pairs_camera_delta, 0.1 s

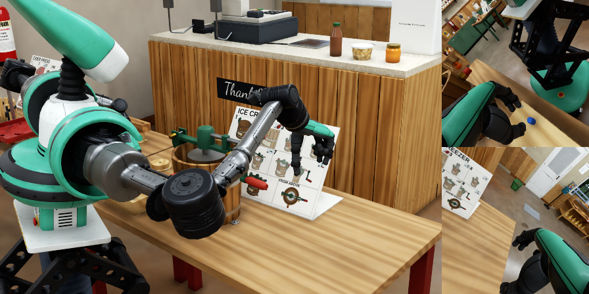R 210 40 1288, 8 92 39, 78 -30 55, 71, tips 14 4 124, 24 89 126, 6 90 126, -10 41 67, -21 39 59. L -314 89 1804, 3 93 36, -35 -33 88, 27, tips 15 -26 124, 24 -68 125, 6 -68 125, -10 -40 66, -21 -39 60. Base. Camera 846, -4 -93 -36

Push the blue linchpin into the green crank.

R: position x=+0 y=+0 z=+0 grip=-1 thumb thumb_x=+0 thumb_y=-1 thumb_z=+0 index index_x=+0 index_y=+1 index_z=+0 middle middle_x=+0 middle_y=+0 middle_z=+0 ring ring_x=+0 ring_y=+0 ring_z=+0 little little_x=+0 little_y=+0 little_z=+0 | L: position x=-1 y=+15 z=+7 grip=-1 thumb thumb_x=+0 thumb_y=+0 thumb_z=+0 index index_x=+0 index_y=+1 index_z=+0 ring ring_x=+0 ring_y=+0 ring_z=+0 little little_x=+1 little_y=+0 little_z=+0 | base forward=+0 left=+0 turn_left=+0.0
